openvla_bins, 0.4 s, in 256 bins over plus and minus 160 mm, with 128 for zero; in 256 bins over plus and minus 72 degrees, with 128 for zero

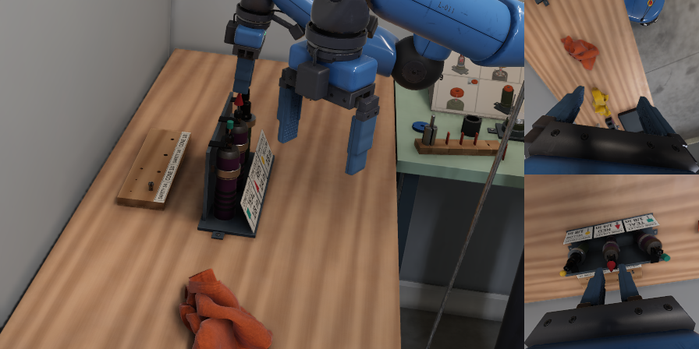R -37 -175 1586, -17 84 51, -13 49 -86, 27. L 72 -35 1010, -8 86 50, 75 38 -54, 94. Base. Camera 881, 8 -86 -50

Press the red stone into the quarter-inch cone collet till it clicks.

127 127 125 128 128 129 72 128 128 128 128 128 128 255 128 128 128
